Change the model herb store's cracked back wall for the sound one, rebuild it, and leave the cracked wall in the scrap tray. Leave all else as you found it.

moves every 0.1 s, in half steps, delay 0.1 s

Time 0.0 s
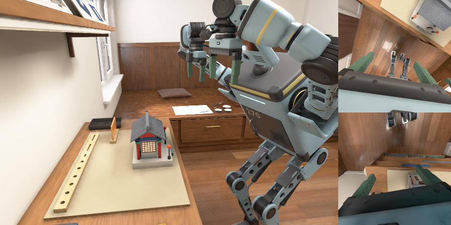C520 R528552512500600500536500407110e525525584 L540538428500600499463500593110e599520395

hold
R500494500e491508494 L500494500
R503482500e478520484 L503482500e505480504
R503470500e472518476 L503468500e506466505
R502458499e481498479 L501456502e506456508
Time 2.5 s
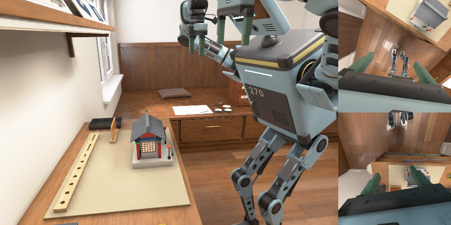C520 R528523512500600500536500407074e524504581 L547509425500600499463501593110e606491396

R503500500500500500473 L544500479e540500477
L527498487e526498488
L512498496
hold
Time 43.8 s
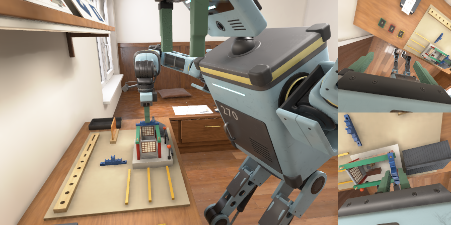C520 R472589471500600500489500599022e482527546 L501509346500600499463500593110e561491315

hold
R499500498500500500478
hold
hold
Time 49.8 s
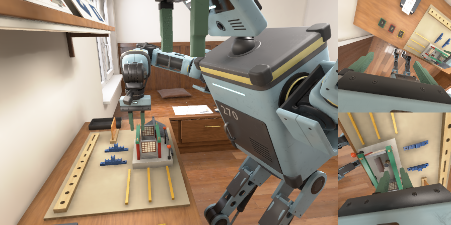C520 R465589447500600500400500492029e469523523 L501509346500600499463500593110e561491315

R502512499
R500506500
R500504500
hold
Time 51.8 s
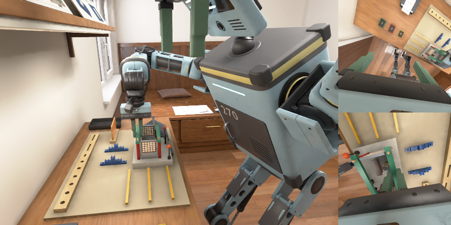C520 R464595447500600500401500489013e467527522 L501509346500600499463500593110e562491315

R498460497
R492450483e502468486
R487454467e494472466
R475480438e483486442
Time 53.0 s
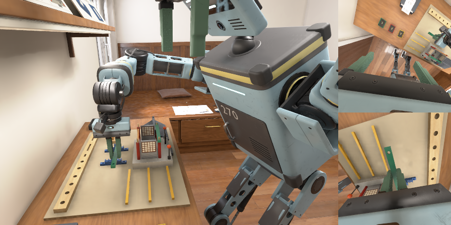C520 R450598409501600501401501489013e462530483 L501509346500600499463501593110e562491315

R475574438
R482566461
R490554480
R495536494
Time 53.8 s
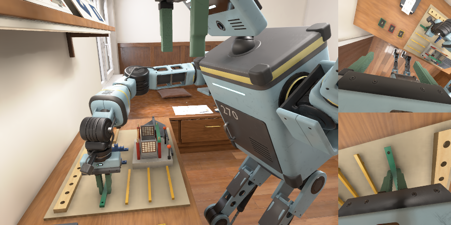C520 R444619395500600500401500490013e465544466 L501509346500600499463500593110e562491315

hold
R500504500500500500516
hold
hold
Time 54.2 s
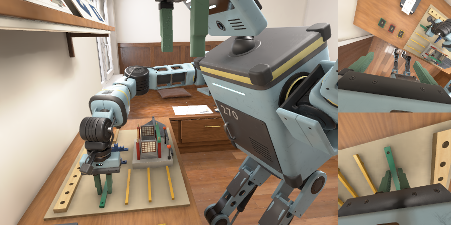C520 R443619395500600500401500490027e465544466 L501509346500600499463500593110e562491315

hold
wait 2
R505484504
R507460510502498499493
R508436527
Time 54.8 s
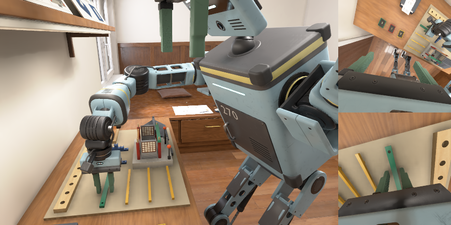C520 R444616396500600500401500489026e465543467 L501509346500600499463500593110e562491315

R516426548500500500500
R521428564e489442574
R528438572
R530446578
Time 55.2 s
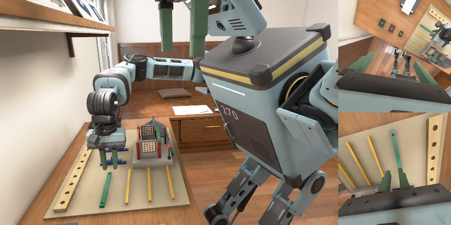C520 R448601407500600500401500489021e462533478 L501509346500600499463500593110e562491315

R530452582
R532458584
R531462587
R533470588
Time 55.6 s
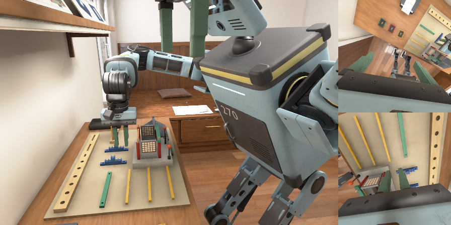C520 R455591425499600500401499489021e462525498 L501509346500600499463500593110e562491315

R534478590
R534490590e527494591
R532508581e526504581
R523524556e517512552
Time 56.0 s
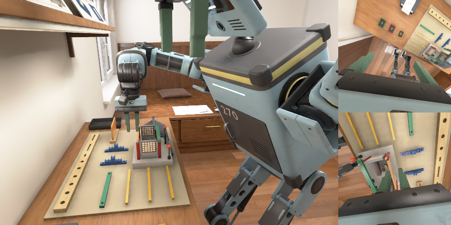C520 R461587442499600500401499489021e467523518 L501509346500600499463500593110e561491315

R510534530
R503528510
R501516502
R500508500
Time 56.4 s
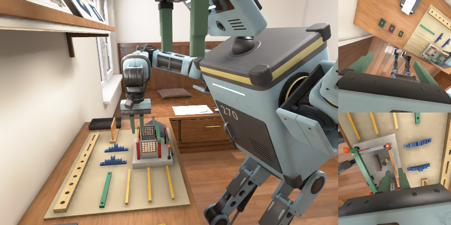C520 R464593450500600500401500489021e469526526 L501509346500600499463500593110e562491315

hold
R500502500
hold
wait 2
R500514500
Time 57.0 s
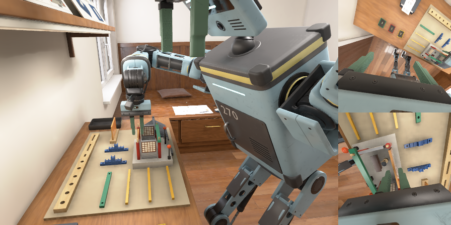C520 R464594450500600500401500489021e469526526 L501509346500600499463500593110e562491315

R499528498500500500493
R499528498
R500520500
hold
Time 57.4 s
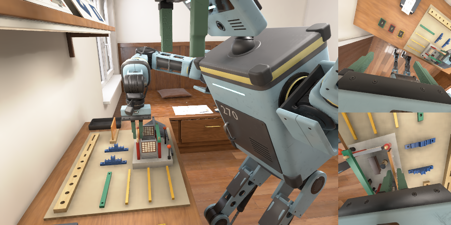C520 R464599450500600501401500489014e468528525 L501509346500600499463500593110e562491315

hold
R500500500500500500486
hold
hold
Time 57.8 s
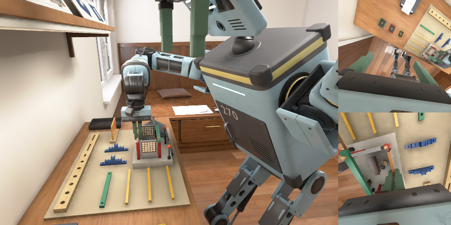C520 R464599450500600501401500489005e468529525 L501509346500600499463500593110e562491315

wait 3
R500488500
R500476500
R494474499
R486476498
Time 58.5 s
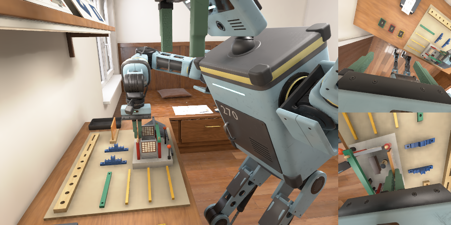C520 R464597450500600500401500489005e468528525 L501509346500600499463500593110e562491315

R476478498500502500500
R467480503499508498500
R452472519498518497500
R439462539496526498500e519486531
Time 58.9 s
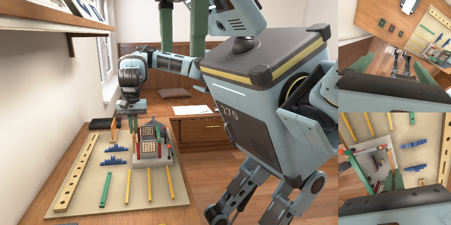C520 R459592450501600500400501492005e469527526 L501509346500600499463500593110e562491315

R437462556496532498500
R441468565496536495500
R448474567496536495500
R453480566496534495500
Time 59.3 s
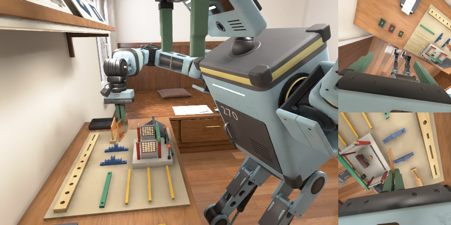C520 R446584461503600496401504515005e474525534 L501509346500600499463500593110e561491315

R455482567496534495500
R457486566496536495500
R460488566496536495500
R461490565498534494500e516502521
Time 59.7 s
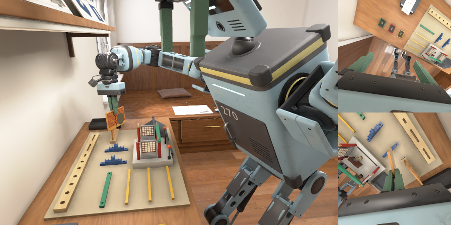C520 R436580476506599492409509541005e479528542 L501509346500600499463500593110e561491315

R460492566496536495500e519496521
R463494566496536495500e517500519
R464496565496534495500e512510516
R463496566498534497500e510508513
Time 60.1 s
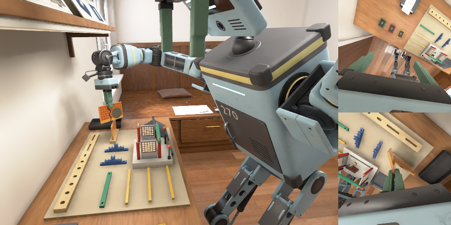C520 R427578491507599487424514563005e482528547 L501509346500600499463500593110e561491315

R464500568498536497500
R462502569496536495500
R464506571496536495500
R464508571496534495500
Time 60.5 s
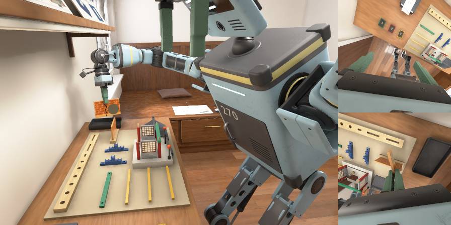C520 R419578506507598482445519581005e484530550 L501509346500600499463500593110e561491315

R463516576496534495500
R463524576498534494500
R465540572498534494500
R467552563498532497500
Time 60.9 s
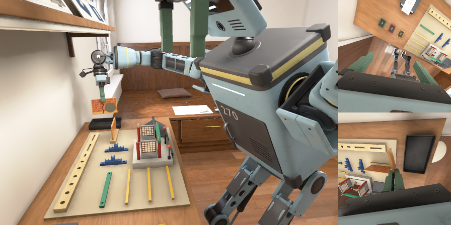C520 R412581520506597478466523591005e483532549 L501509346500600499463500593110e561491315

R479554541499526498500
R490548520499516498500
R496532505500508500500
R500516500
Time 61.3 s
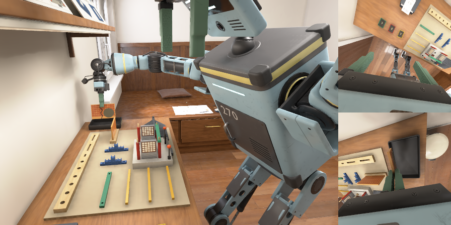C520 R406593532504597474488526596005e481537547 L501509346500600499463500593110e561491315

R500506500
R500504500
hold
hold
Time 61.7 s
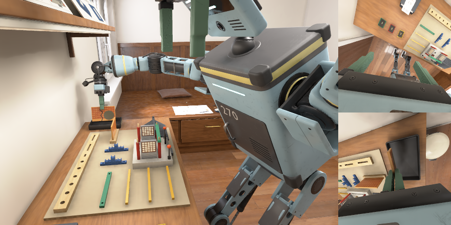C520 R406595532503597475489525596005e481537547 L501509346500600499463500593110e561491315

hold
R504512495
R506526491e500500503
R504534489
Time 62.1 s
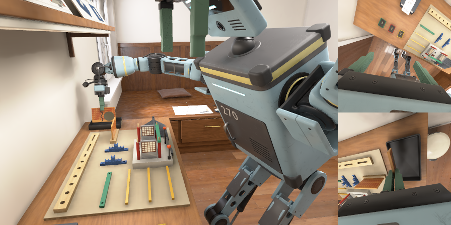C520 R406597531503597475489525596005e481538547 L501509346500600499463500593110e561491315

R503530490
R502526493
R501522494
R499516496
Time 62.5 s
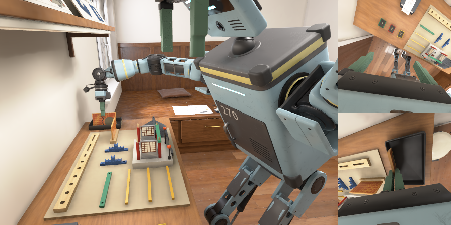C520 R407604530503597475489525596005e481539547 L501509346500600499463500593110e561491315

R499510496
R500506497
hold
R500506500
hold
R500506500499500498540
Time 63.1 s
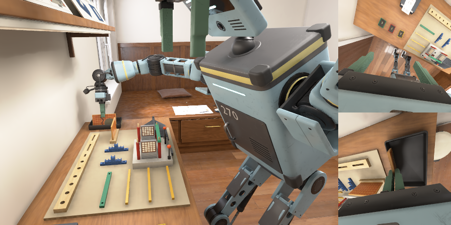C520 R407605529503597475489525596005e481540547 L502509346500600499463500593110e561491315

hold
R500506500500500500500
R500500500
hold
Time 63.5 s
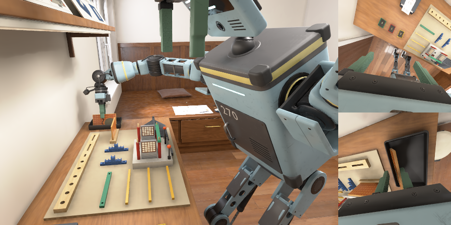C520 R407606529503597474489526596038e481540547 L501509346500600499463500593110e561491315

hold
R500500503
R499506511
R497514522
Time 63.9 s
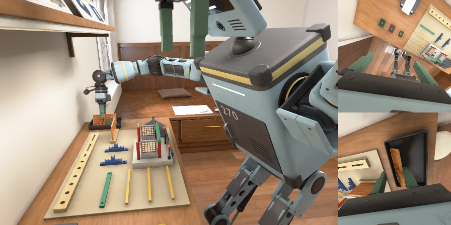C520 R407606529503597474489526596045e481540547 L501509346500600499463500593110e561491315

R498522527
R498528527
R497530520
R497530515
